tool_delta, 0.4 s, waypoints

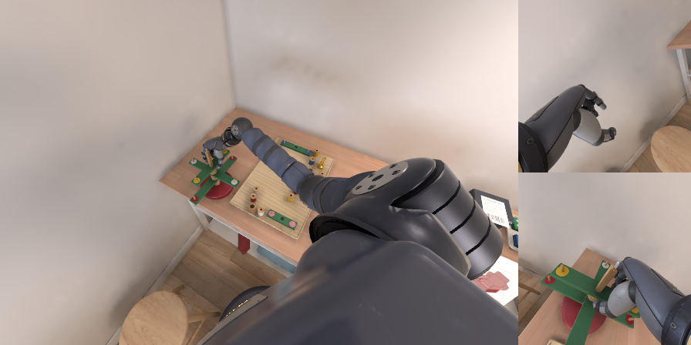R -186 625 503, -17 96 -21, -86 -4 50, 27, tips 15 18 124, 15 76 126, 6 43 72, -10 41 62, -21 39 58. L -497 525 -111, -16 97 20, 62 26 -74, 26, tips 15 -18 124, 15 -75 126, 7 -44 74, -10 -40 66, -22 -39 60. Base. Head -40 54. Camera 781, 0 81 59, 100 0 0

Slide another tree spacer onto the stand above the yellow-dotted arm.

R497497458497500512499t500500500m499500501r500499503l500500501 L500500500t500500500i500500500m500500499r500500500l500500500 B500500500 E501500
